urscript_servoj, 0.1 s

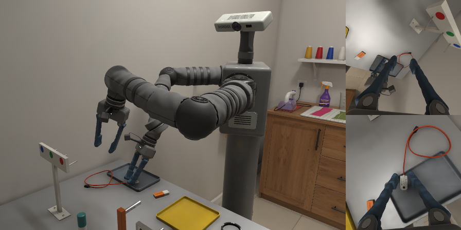R joints 93 -15 -120 88 -135 56 67, 451 256 32, 36 34 -87, 65 -76 -3, 29. L joints 88 80 -79 119 -123 97 99, 485 388 233, 31 -8 -95, 95 -1 31, 40. Camera 49 1190 593, 22 -94 -27, -97 -24 1
servoj([1.6156, -0.2697, -2.0963, 1.5273, -2.3588, 0.9732, 1.1759]) # right
rq_move(195) # right
servoj([1.5432, 1.3933, -1.3833, 2.0837, -2.1481, 1.6955, 1.7264]) # left
rq_move(172) # left

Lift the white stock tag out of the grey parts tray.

servoj([1.5979, -0.2706, -2.0962, 1.5070, -2.3584, 0.9645, 1.1646]) # right
servoj([1.5429, 1.3934, -1.3834, 2.0828, -2.1472, 1.6947, 1.7257]) # left
